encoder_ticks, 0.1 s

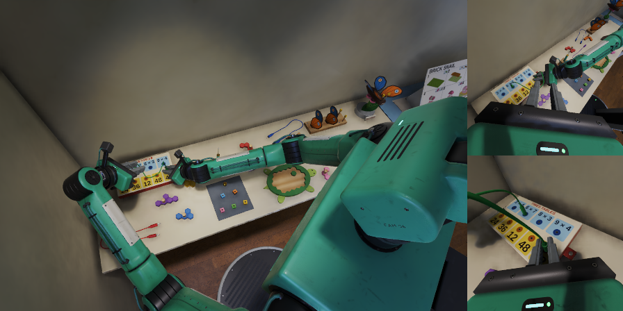R joints 32 18 -62 72 -12 -37 -117, 704 -62 48, 80 19 -57, 23 -97 0, 11. L joints 36 6 -12 87 59 -98 125, 655 69 310, 7 -74 -67, -100 -10 1, 22. Torso joints 787. Base. Camera 181 268 1108, 27 -46 -85, -80 -60 6
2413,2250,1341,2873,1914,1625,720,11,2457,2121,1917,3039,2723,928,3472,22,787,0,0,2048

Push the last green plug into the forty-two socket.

2418,2249,1335,2872,1929,1608,711,24,2458,2121,1917,3039,2724,927,3473,22,786,0,0,2048
